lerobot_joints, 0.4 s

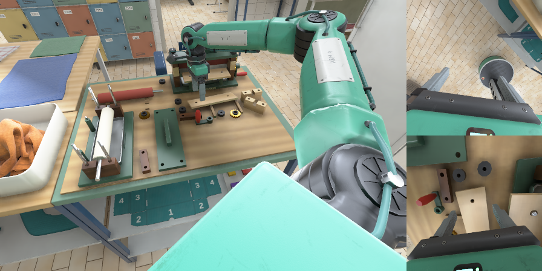R joints 103 61 -115 79 -76 85 -51, 605 -501 65, -14 6 -99, 90 -41 -15, 81. L joints -5 115 20 111 118 -94 28, 442 454 300, 0 0 -100, 0 -100 0, 110. Torso joints 628. Base. Head -44 47. Camera 112 -55 534, 49 -47 -73, -69 -72 0
{"right_j1.pos": 103.2, "right_j2.pos": 61.2, "right_j3.pos": -114.5, "right_j4.pos": 79.2, "right_j5.pos": -76.0, "right_j6.pos": 85.1, "right_j7.pos": -50.7, "right_grip.pos": 74, "left_j1.pos": -4.8, "left_j2.pos": 114.9, "left_j3.pos": 20.1, "left_j4.pos": 111.2, "left_j5.pos": 118.5, "left_j6.pos": -93.7, "left_j7.pos": 27.7, "left_grip.pos": 100, "t1.pos": 628.3, "forward.pos": 0.0, "left.pos": 0.0, "turn_left.pos": 0.0, "pan.pos": -43.6, "tilt.pos": 47.2}

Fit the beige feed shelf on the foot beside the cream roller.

{"right_j1.pos": 100.1, "right_j2.pos": 62.8, "right_j3.pos": -115.0, "right_j4.pos": 80.4, "right_j5.pos": -77.6, "right_j6.pos": 81.4, "right_j7.pos": -50.8, "right_grip.pos": 74, "left_j1.pos": -4.8, "left_j2.pos": 114.9, "left_j3.pos": 20.1, "left_j4.pos": 111.2, "left_j5.pos": 118.5, "left_j6.pos": -93.7, "left_j7.pos": 27.7, "left_grip.pos": 100, "t1.pos": 628.4, "forward.pos": 0.1, "left.pos": 0.1, "turn_left.pos": 0.0, "pan.pos": -43.6, "tilt.pos": 47.2}
